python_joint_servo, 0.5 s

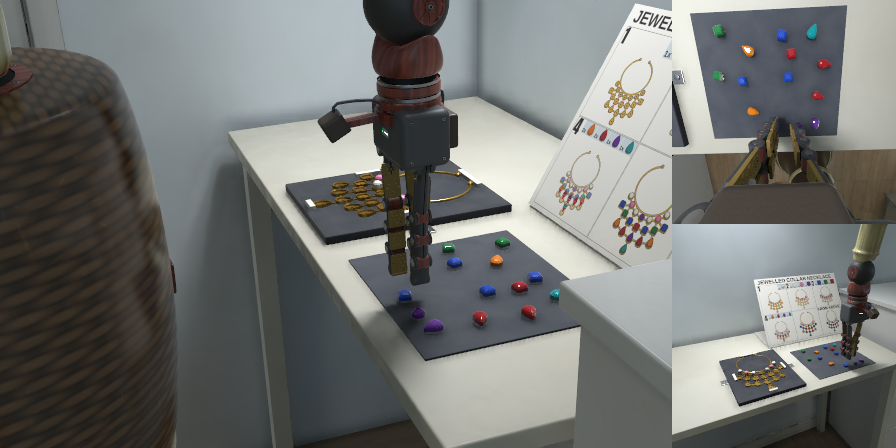R joints -6 29 47 95 4 9 11, 483 51 839, 1 1 -100, -15 -99 -1, 19. Torso joints 373. Camera 57 -674 1246, 39 83 -39, 89 -44 -6
arm.servo_j([-0.105, 0.499, 0.813, 1.652, 0.065, 0.161, 0.195])
arm.gripper.move(0.019)
torso.move(0.373)

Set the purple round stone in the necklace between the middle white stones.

arm.servo_j([-0.052, 0.500, 0.832, 1.663, 0.008, 0.136, 0.044])
